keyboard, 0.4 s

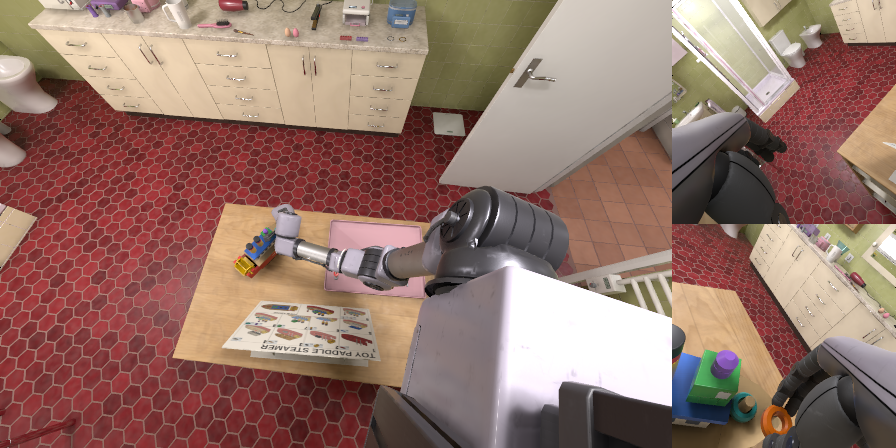R -210 875 398, 0 100 0, -47 0 88, 25, tips 14 24 124, 22 64 125, 5 64 125, -12 42 56, -28 40 51. L -180 282 -306, 0 100 0, 94 0 -35, 96, tips 15 12 123, 26 -105 124, 5 -106 125, -16 -106 122, -40 -102 103. Base. Head -69 65. Camera 980, 0 91 42, 100 0 0

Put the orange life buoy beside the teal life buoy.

R> a27 f12 s1 q6 x15
